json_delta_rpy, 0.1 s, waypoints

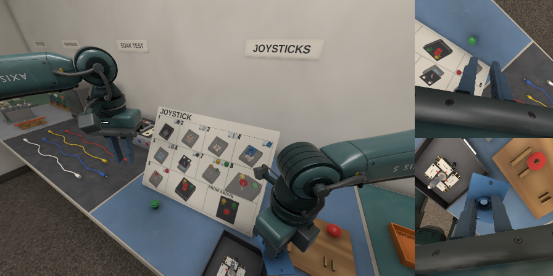R 291 -139 110, -1 -1 -100, 53 -85 0, 23. L 442 203 225, 0 1 -100, 9 100 1, 21. Base. Camera 120 0 473, 86 0 -51, 0 -100 0

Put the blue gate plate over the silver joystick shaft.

{"right": {"position": {"x": -2.4, "y": 29.5, "z": 7.9}, "rotation": {"roll": 0.6, "pitch": 0.0, "yaw": -11.4}, "grip": 0.17}, "left": {"position": {"x": 0.2, "y": 0.2, "z": 0.4}}, "base": {"forward": 0.7, "left": 0.3, "turn_left": 0.0}}
